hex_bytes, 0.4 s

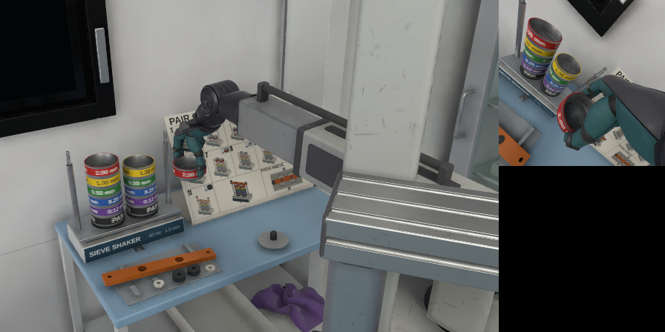R -137 601 1198, 0 100 0, -64 0 77, 75, tips 15 1 122, 24 92 122, 6 89 123, -8 29 65, -17 31 57. Base. Camera 814, 1 45 89, 100 -2 0

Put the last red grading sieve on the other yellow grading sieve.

AA7A866357F67ED8DC5B7800800800800800800800800800800800800800800800800800800
